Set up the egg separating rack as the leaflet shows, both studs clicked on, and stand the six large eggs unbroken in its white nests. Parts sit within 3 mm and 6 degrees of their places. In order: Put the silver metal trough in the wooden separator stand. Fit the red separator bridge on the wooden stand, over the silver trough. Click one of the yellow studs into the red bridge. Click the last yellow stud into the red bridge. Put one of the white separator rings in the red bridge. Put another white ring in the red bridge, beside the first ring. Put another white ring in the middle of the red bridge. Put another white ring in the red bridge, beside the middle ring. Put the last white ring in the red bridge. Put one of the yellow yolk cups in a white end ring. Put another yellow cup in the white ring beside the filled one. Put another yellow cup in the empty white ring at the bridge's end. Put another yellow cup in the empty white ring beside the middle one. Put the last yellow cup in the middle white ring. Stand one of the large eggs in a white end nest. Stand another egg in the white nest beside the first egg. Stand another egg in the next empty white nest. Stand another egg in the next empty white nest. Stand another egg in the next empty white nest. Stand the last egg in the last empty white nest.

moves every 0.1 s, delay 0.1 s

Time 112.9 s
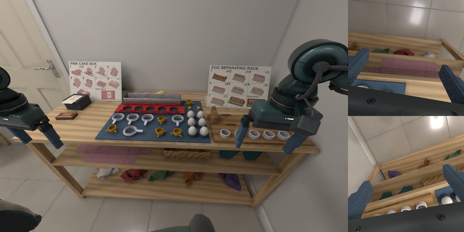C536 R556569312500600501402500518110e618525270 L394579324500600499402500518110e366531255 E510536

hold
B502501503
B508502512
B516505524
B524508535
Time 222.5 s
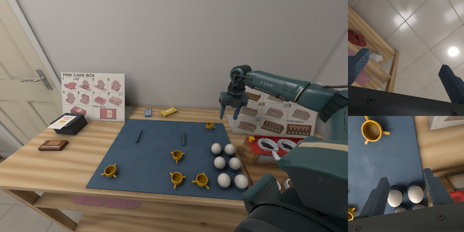C536 R561597387500600499600500493054e598543323 L360580234500600499414500449110e384531164 E469535

R475521541
R481524533502500500500
R489525520
R496520509
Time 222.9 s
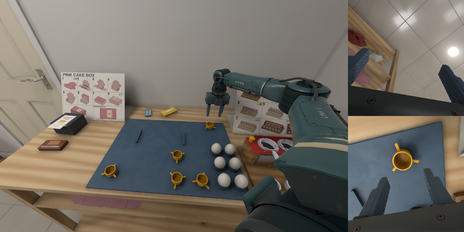C536 R552608402500600499600500493054e583544334 L360580234500600499414500449110e384531163 E469535

R500511503
R501504501
hold
hold
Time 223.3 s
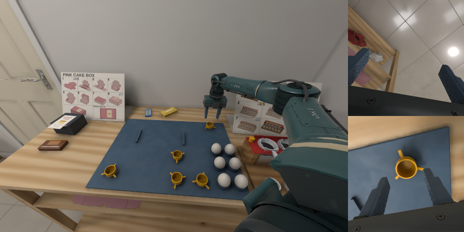C536 R552609402500600500600500493054e582545334 L360580234500600499414500449110e384531164 E469535

R500507499
R500515497
R500521497
R500523497
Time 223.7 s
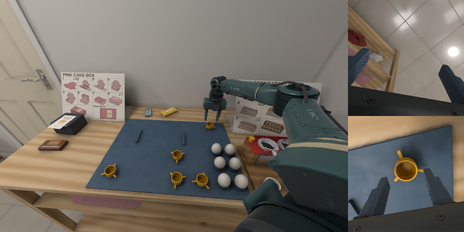C536 R552615401500600500600500493054e582547334 L360580234500600499414500449110e384531164 E469535

R499519499
R499513500
R500507500
R500504500
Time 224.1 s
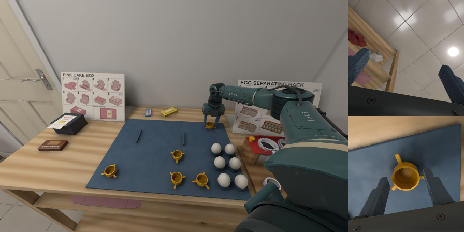C536 R552621401500600500600500493054e582549335 L360580234500600499414500449110e384531164 E469535

hold
R500500500
R500500500500501500482
hold
hold
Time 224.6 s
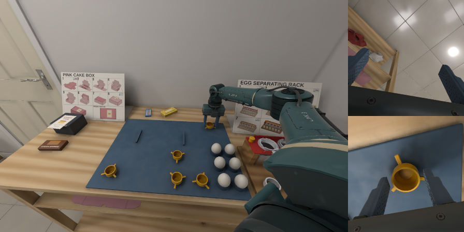C536 R552622401500600500600500492049e581549335 L360580234500600499414500449110e384531164 E469535

hold
hold
hold
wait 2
R500492500
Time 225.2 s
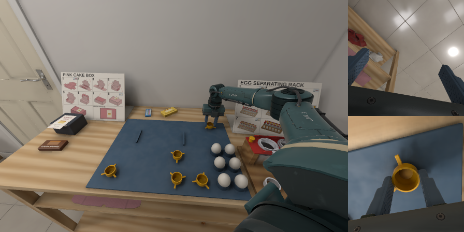C536 R552622401500600500600500492040e581549335 L360580234500600499414500449110e384531164 E469535

R501482499
R503471497
R506462493
R513455484
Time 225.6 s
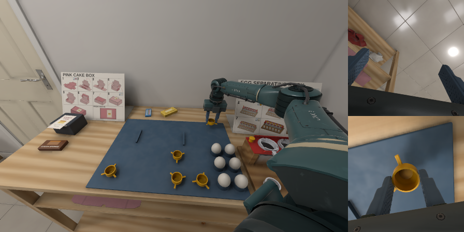C536 R553610399500600500600500492040e586545332 L360580234500600499414500449110e384531164 E469535

R521455476
R529462468499502500500
R533471462499504500500
R537480457499504500500
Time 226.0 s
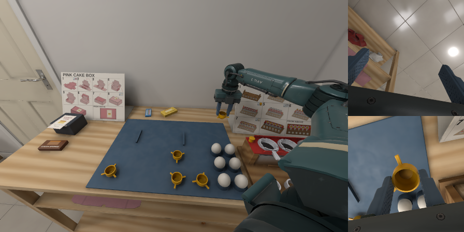C536 R565593386500600501599500489040e601542320 L360580234500600499414500449110e384531164 E469535

R538486456499504500500
R539491455499504500500
R539496454499504500500e526511451
R539500454499504500500e523513449
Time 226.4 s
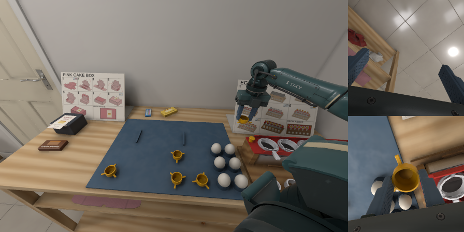C536 R582588366500600501599500483040e615545300 L360580234500600499414500449110e384531164 E469535

R538505455499504500500e518514449
R534513461499503500500e513510453
R527521468499502500500e508509460
R516521481
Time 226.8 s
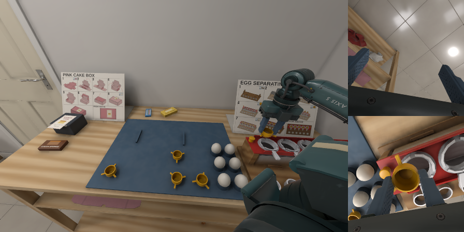C536 R596594349500600500598500478040e621551279 L360580234500600499414500449110e384531164 E469535

R506518493
R502511499
hold
hold
